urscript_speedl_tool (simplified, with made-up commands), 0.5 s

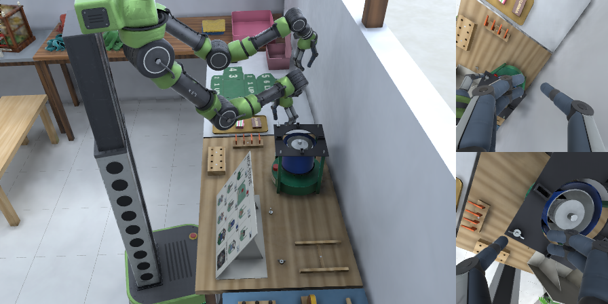R 203 1043 1412, 4 100 -5, 60 -7 -80, 60, tips 0 -48 145, 12 29 131, -12 29 131. L 310 878 1600, 0 100 0, 88 0 47, 26, tips 0 23 145, 12 -21 147, -12 -21 146. Base. Camera 1327, -2 65 76, 100 4 0

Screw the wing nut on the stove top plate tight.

right: speedl(in_tool([0.000, -0.027, 0.014, 0.07, 0.04, -0.62]), a=5)
right: rq_move(177)
right: set_thumb([0.000, 0.033, -0.031])
right: set_index([0.000, -0.010, -0.004])
right: set_middle([0.000, -0.009, -0.003])
left: speedl(in_tool([0.000, 0.000, 0.000, 0.00, 0.00, 0.00]), a=5)
left: rq_move(202)
left: set_thumb([0.000, 0.000, 0.000])
left: set_index([0.000, 0.000, 0.000])
left: set_middle([0.000, 0.000, 0.000])
set_base([0.000, 0.000, 0.000])
